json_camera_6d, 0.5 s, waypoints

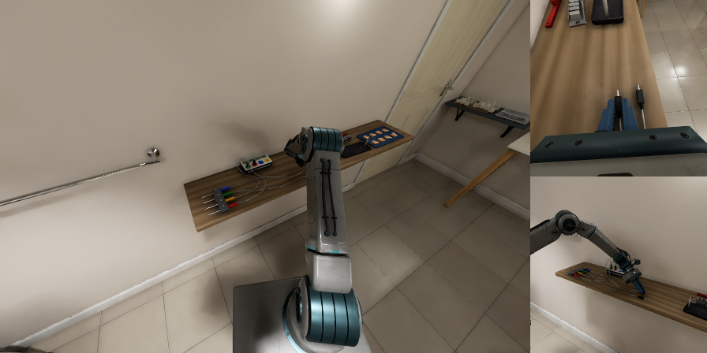R 263 -65 1004, 58 32 75, 46 63 -63, 11. Base. Camera 685, 0 -71 -70
{"arm": {"position": [0.263, -0.065, 1.004], "rotation": [0.667, -0.712, -0.220, 0.464, 0.627, -0.626], "gripper": 0.011}, "base": [0.000, 0.000, 0.000]}

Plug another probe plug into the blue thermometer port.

{"arm": {"position": [0.204, -0.108, 0.960], "rotation": [0.949, -0.307, -0.067, 0.217, 0.794, -0.567], "gripper": 0.000}, "base": [0.000, 0.000, 0.000]}
